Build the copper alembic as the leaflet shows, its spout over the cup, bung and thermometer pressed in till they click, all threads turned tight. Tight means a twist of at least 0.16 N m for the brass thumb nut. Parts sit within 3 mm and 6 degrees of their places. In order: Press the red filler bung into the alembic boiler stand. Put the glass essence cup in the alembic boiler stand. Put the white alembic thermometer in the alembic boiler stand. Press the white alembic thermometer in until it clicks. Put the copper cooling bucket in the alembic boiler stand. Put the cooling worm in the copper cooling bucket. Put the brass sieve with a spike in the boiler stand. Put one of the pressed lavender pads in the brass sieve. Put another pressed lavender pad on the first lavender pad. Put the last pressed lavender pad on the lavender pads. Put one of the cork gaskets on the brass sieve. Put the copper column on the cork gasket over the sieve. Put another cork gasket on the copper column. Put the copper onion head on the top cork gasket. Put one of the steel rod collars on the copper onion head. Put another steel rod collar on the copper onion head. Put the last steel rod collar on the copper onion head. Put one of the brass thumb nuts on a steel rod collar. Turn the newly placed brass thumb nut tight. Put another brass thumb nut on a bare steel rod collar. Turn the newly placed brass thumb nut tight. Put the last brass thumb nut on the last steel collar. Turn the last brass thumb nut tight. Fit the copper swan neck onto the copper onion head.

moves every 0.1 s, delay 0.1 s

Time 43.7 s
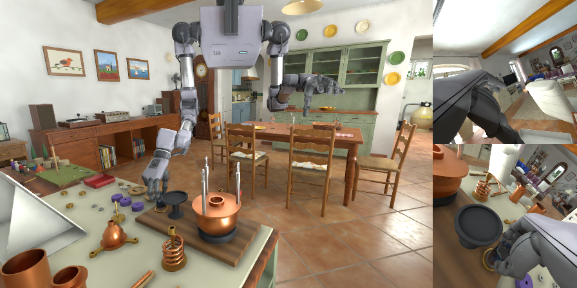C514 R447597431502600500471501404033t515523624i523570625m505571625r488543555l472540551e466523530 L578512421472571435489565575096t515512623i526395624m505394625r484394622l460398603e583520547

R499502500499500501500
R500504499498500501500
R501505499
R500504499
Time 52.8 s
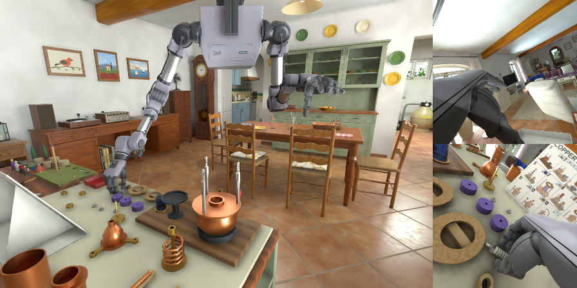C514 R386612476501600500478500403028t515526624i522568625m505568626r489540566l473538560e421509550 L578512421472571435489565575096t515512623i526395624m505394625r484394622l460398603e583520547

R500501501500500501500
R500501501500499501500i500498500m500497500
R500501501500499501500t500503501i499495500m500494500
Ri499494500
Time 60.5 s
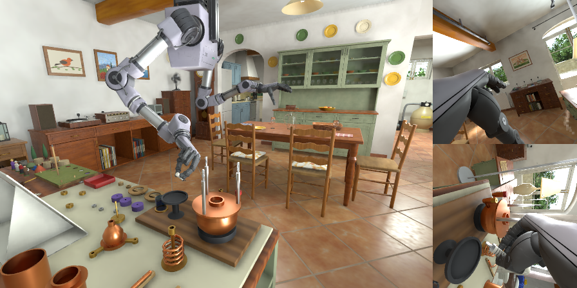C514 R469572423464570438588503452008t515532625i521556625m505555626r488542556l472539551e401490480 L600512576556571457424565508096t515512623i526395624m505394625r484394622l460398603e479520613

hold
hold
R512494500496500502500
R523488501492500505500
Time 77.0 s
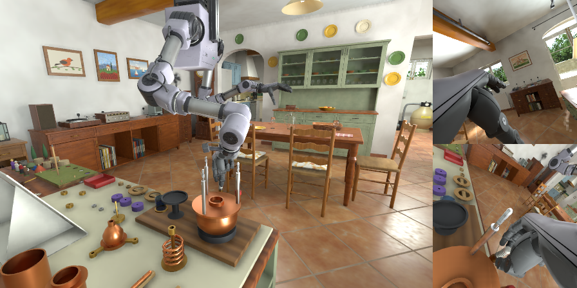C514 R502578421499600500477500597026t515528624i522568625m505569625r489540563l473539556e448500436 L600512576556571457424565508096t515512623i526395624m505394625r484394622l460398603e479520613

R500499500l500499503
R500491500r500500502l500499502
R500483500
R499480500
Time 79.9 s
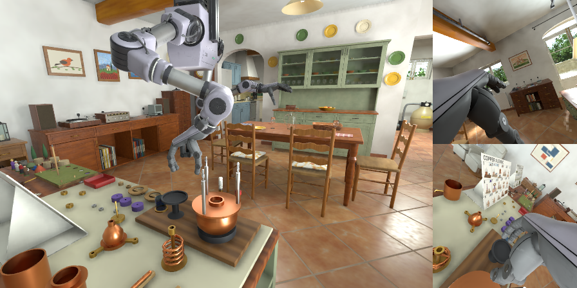C514 R476559401499600500409500540069t515505624i524589625m505589625r489540566l473537559e435474420 L600512576556571457424565508096t515512623i526395624m505394625r484394622l460398603e479520613

Rt500489500i501510500m500511500
Rt500492500i500505501m500508500 B498498498
Ri500504500 B491491491
B482480481
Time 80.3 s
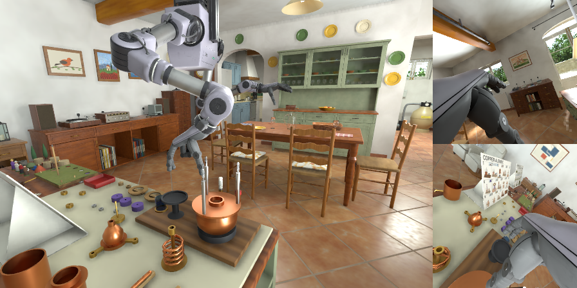C514 R476559400500600499409500541094t515492624i525601626m505602625r489540566l473537559e433474420 L600512575556571457424565508096t515512623i526395624m505394625r484394622l460398603e478520612

B472470471
Ri500501500 B464462463
B458457458
B456455455
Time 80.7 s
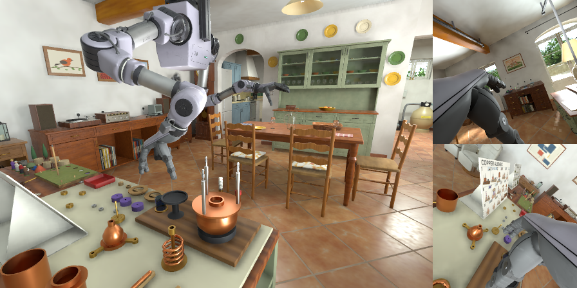C514 R447559392499600499413500549096t515491624i526602625m505602625r489540566l473537559e402474414 L586512555552571452425565515096t515512623i526395624m505394625r484394622l460398603e467520601

B456455455
B458457457
B462462462
B470470470
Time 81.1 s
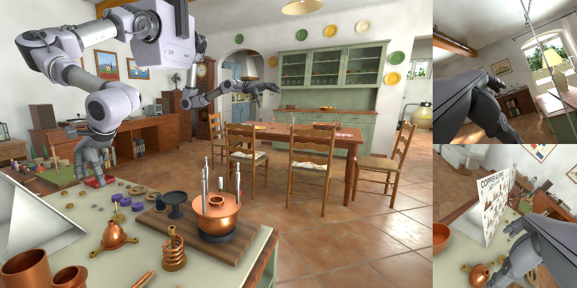C514 R404559384499600499420500560096t515491624i526602625m505602625r489540566l473537559e365474412 L563513528545571446428565524096t515512623i526395624m505394625r484394622l460398603e452520590

B479478478
B489488488
hold
hold
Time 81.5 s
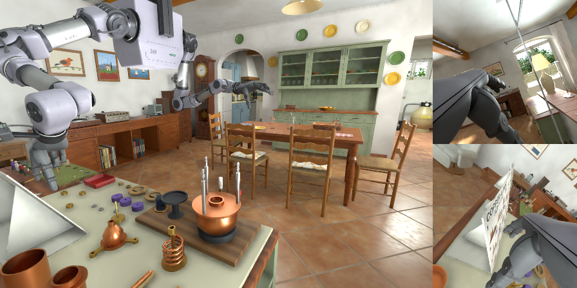C514 R385559382499600500423500564096t515491624i526602625m505602625r489540566l473537559e351473413 L552513518542571443429565528096t515512623i526395624m505394625r484394622l460398603e446520586

hold
hold
hold
R501501501500501500500
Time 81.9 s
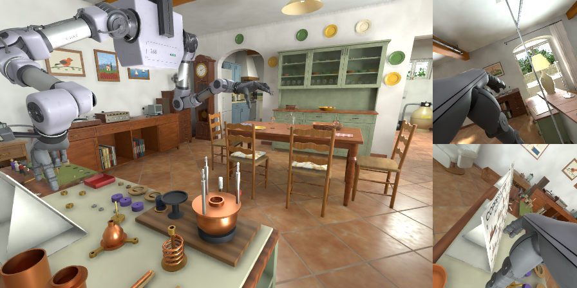C514 R386559383499600500423500564096t515491624i526602625m505602625r489540566l473537559e352474413 L553512518542571443429565528096t515512623i526395624m505394625r484394622l460398603e446520587

R505505507499507500500
R510510513499514500500
R515514519498520500500
R519516522498523501500
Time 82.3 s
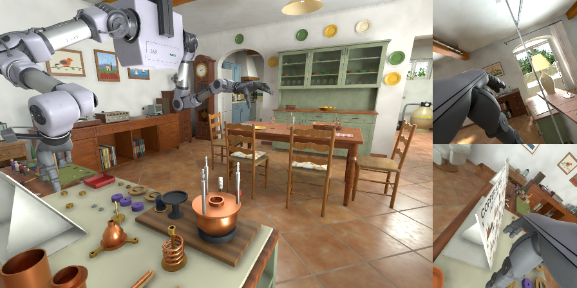C514 R388561385499600499430500571096t515491624i526602625m505602625r489540566l473537559e352477414 L553512518542571443429565528096t515512623i526395624m505394625r484394622l460398603e446520586

R524517526498526501500
R529518527498527500500
R532517527497528500500
R534516526497528500500
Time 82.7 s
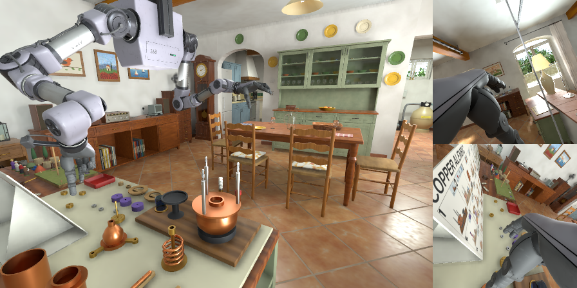C514 R399569397497600496464503593096t515491624i526602625m505602625r489540566l473537559e356489422 L553512518542571443429565528096t515512623i526395624m505394625r484394622l460398603e446520586

R536513524498528500500
R537511521498528500500
R536508517497528501500
R536506514496528501500
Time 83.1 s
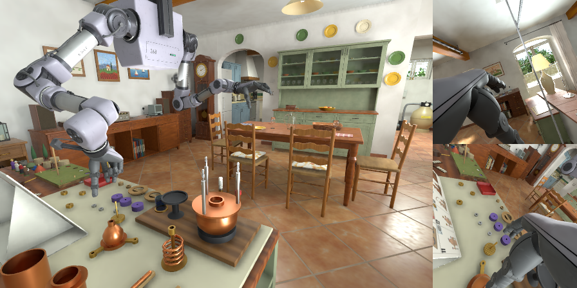C514 R414574406494600494503506600096t515491624i526602625m505602625r489540566l473537559e360498429 L553512518542571443429565528096t515512623i526395624m505394625r484394622l460398603e446520586

R535503510496528501500
R532500506496527501500
R529498502496527501500
R527497498496527501500
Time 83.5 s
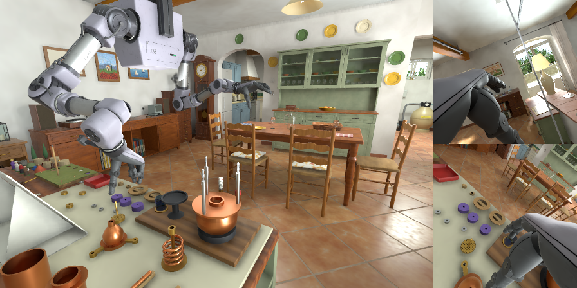C514 R428575409488599492542512590096t515491624i526602625m505602625r489540566l473537559e363503433 L553512518542571443429565528096t515512623i526395624m505394625r484394622l460398603e446520586

R525495494495528501500
R522493491495527501500
R519492488495528502500
R516491485495528502500
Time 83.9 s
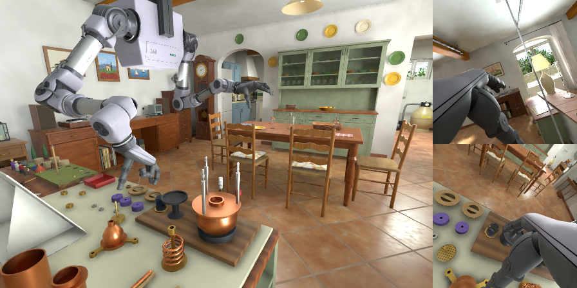C514 R438572407483598491573519566096t515491624i526602625m505602625r489540566l473537559e365505435 L553512518542571443429565528096t515512623i526395624m505394625r484394622l460398603e446520586

R513490482496528502500
R510491481496527501500
R508490479496527501500
R506490478496528502500
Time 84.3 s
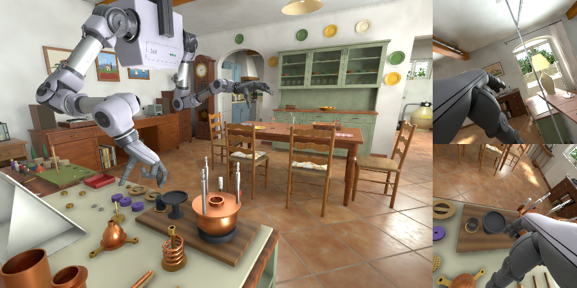C514 R443568399477597494592524531096t515491624i526602625m505602625r489540566l473537559e365505435 L553512518542571443429565528096t515512623i526395624m505394625r484394622l460398603e446520587

R503490476497528502500
R501491477497527501500
R498491476497528501500
R497493477497527501500
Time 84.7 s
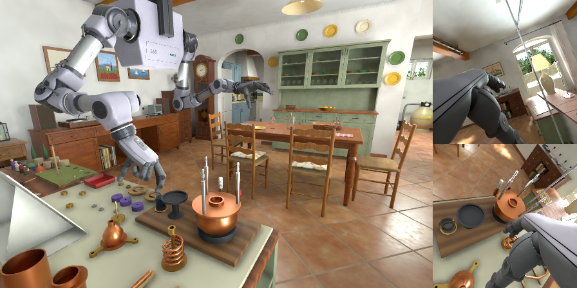C514 R444565391473596499596527497096t515491624i526602625m505602625r489540566l473537559e365504433 L553512518542571443429565528096t515512623i526395624m505394625r484394622l460398603e446520587

R498496485498517501500
hold
R500500500
hold
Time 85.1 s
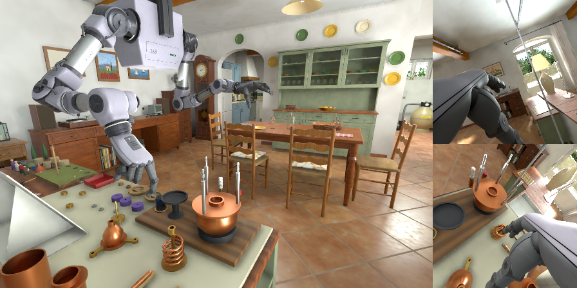C514 R443563384472596503592527472096t515491624i526602625m505602625r489540566l473537559e365504432 L553512518542571443429565528096t515512623i526395624m505394625r484394622l460398603e446520587

R499499498500502500500
R497498490499511500500
R494496481499521500500
R492495477498527500500
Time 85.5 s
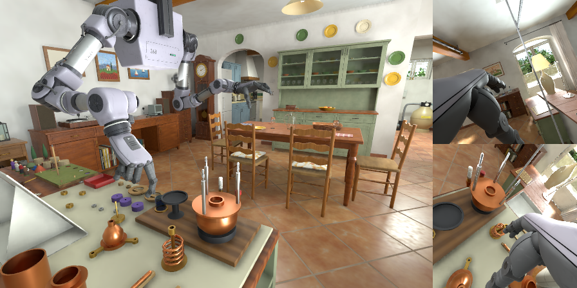C514 R442562382473596506588527462096t515491624i526602625m505602625r489540566l473537559e365503430 L553512518542571443429565528096t515512623i526395624m505394625r484394622l460398603e446520587

R491496476498528501500
R489497477498528501500
R488498477498528500500
R486499477498528500500
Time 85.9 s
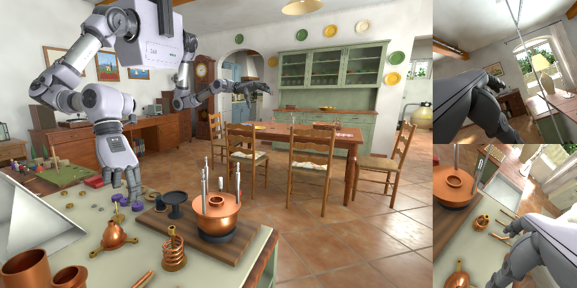C514 R438560372476596514566526430096t515491624i526602625m505602625r489540566l473537559e365501428 L553512518542571443429565528096t515512623i526395624m505394625r484394622l460398603e446520587

R485501478498527500500
R484501479498527500500
R483502480498528499500
R482503481497528499500
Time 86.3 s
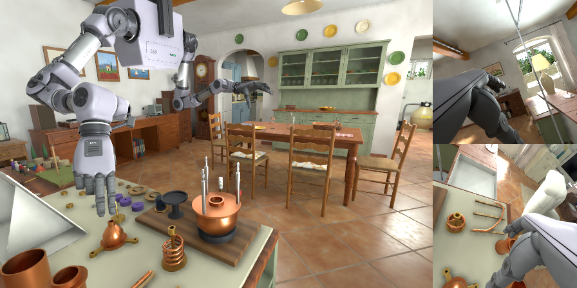C514 R433561365483597519538525411096t515491624i526602625m505602625r489540566l473537559e366500426 L553512518542571443429565528096t515512623i526395624m505394625r484394622l460398603e446520587

R481504483497527500500
R479505484497528500500
R478506484496528500500
R477507485496527500500
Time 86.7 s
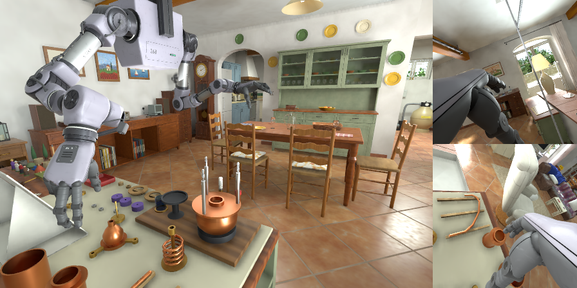C514 R424563356493598521494520402096t515491624i526602625m505602625r489540566l473537559e367500425 L553512518542571443429565528096t515512623i526395624m505394625r484394622l460398603e446520587

R477508487496527500500
R476509488496527500500
R475510490496527500500
R473511492496528501500
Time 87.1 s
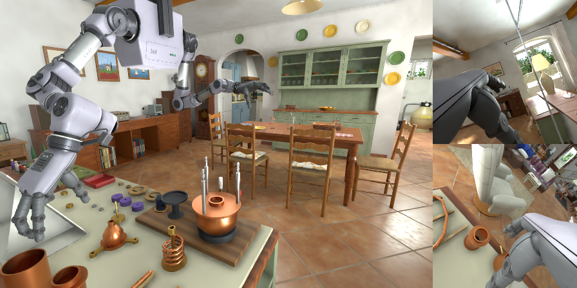C514 R415566351500599517461516409096t515491624i526602625m505602625r489540566l473537559e368500425 L553512518542571443429565528096t515512623i526395624m505394625r484394622l460398603e446520587

R472512494496528502500
R472513497495527502500
R471515499495528502500
R471517502495527503500
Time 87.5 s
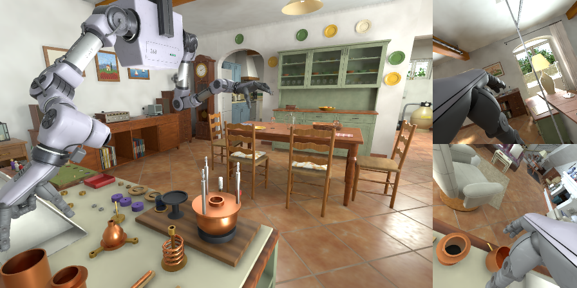C514 R403571348504600509425509435096t515491624i526602625m505602625r489540566l473537559e371502425 L553512518542571443429565528096t515512623i526395624m505394625r484394622l460398603e446520587

R471519504495527503500
R471524508496526504500
R474528511497523504500
R484528509498515503500
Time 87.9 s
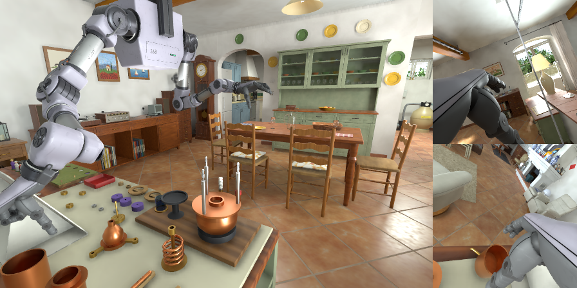C514 R392579350503600502407503463096t515491624i526602625m505602625r489540566l473537559e374504426 L553512518542571443429565528096t515512623i526395624m505394625r484394622l460398603e446520586

R494524504499507502500
R499514501
hold
R499500500
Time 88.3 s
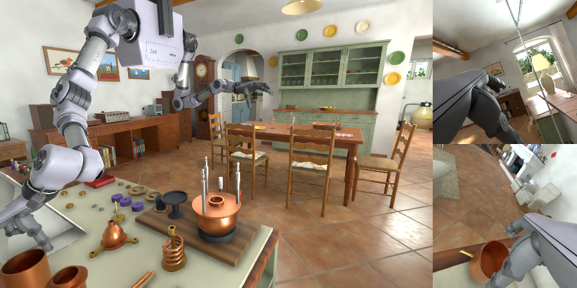C514 R388589352500600500403500477096t515491624i526602625m505602625r489540566l473537559e382508428 L553512518542571443429565528096t515512623i526395624m505394625r484394622l460398603e446520586

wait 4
R501500500
hold
hold
hold
R500510501
